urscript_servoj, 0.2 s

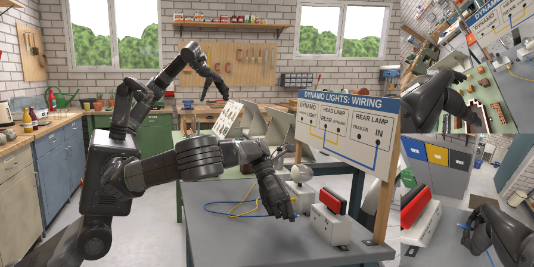R joints 147 53 -135 103 -104 101 -22, 530 -445 59, 37 -15 -92, -39 -92 -1, 1, tips 18 35 106, 19 57 108, 7 44 64, -10 41 58, -21 40 52. L joints 154 18 -87 71 100 -101 54, 500 64 367, 0 0 -100, -100 0 0, 96, tips 15 12 123, 21 -106 124, 4 -106 125, -13 -107 122, -28 -104 102. Torso joints 141. Base. Camera 52 -1004 468, 33 92 -22, 94 -34 0
servoj([2.5639, 0.9329, -2.3506, 1.7957, -1.8103, 1.7705, -0.3822]) # right
rq_move(253) # right
set_thumb([0.018, 0.035, 0.106]) # right
set_index([0.019, 0.057, 0.108]) # right
set_middle([0.007, 0.044, 0.064]) # right
set_ring([-0.010, 0.041, 0.058]) # right
set_little([-0.021, 0.040, 0.052]) # right
servoj([2.6792, 0.3219, -1.5124, 1.2389, 1.7377, -1.7649, 0.9411]) # left
rq_move(0) # left
set_thumb([0.015, 0.012, 0.123]) # left
set_index([0.021, -0.106, 0.124]) # left
set_middle([0.004, -0.106, 0.125]) # left
set_ring([-0.013, -0.107, 0.122]) # left
set_little([-0.028, -0.104, 0.102]) # left
set_torso([0.141])
set_base([0.000, 0.000, 0.0000])

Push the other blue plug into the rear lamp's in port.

servoj([2.4992, 1.0690, -2.2615, 1.7902, -1.9831, 1.7148, -0.5964]) # right
rq_move(255) # right
set_thumb([0.019, 0.041, 0.103]) # right
set_index([0.020, 0.052, 0.106]) # right
set_ring([-0.010, 0.041, 0.057]) # right
set_little([-0.021, 0.041, 0.051]) # right
servoj([2.6823, 0.3205, -1.5118, 1.2333, 1.7375, -1.7671, 0.9372]) # left
set_torso([0.140])
set_base([0.000, 0.000, 0.0001])
